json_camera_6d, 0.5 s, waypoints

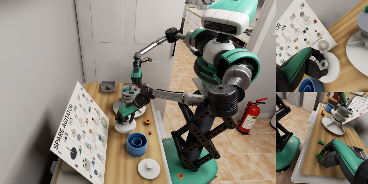R 16 -53 1386, 14 85 51, -19 53 -82, 1, tips 15 35 125, 16 60 126, 6 43 74, -9 40 66, -22 39 60. L -67 155 956, -7 83 55, 99 1 11, 30, tips 15 -22 125, 24 -68 125, 6 -67 125, -10 -43 56, -22 -42 51. Base. Camera 751, 6 -83 -56
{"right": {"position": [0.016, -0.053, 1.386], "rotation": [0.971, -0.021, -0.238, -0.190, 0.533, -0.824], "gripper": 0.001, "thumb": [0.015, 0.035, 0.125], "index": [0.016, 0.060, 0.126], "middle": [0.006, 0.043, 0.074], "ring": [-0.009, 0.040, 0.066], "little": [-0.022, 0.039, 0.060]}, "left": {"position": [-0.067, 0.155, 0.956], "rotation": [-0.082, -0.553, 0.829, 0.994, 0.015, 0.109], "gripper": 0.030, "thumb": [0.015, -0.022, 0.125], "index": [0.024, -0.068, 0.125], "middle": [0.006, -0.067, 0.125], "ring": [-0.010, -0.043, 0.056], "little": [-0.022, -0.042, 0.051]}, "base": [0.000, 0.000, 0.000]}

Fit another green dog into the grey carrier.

{"right": {"position": [0.017, -0.064, 1.379], "rotation": [0.971, -0.021, -0.238, -0.190, 0.533, -0.824], "gripper": 0.000, "thumb": [0.016, 0.042, 0.123], "index": [0.016, 0.054, 0.124], "middle": [0.006, 0.043, 0.071], "ring": [-0.009, 0.040, 0.063], "little": [-0.021, 0.039, 0.057]}, "left": {"position": [-0.067, 0.155, 0.956], "rotation": [-0.082, -0.553, 0.829, 0.994, 0.015, 0.109], "gripper": 0.016, "thumb": [0.016, -0.040, 0.121], "index": [0.022, -0.056, 0.122], "middle": [0.006, -0.062, 0.123], "ring": [-0.011, -0.043, 0.055], "little": [-0.021, -0.041, 0.051]}, "base": [0.000, 0.000, 0.000]}
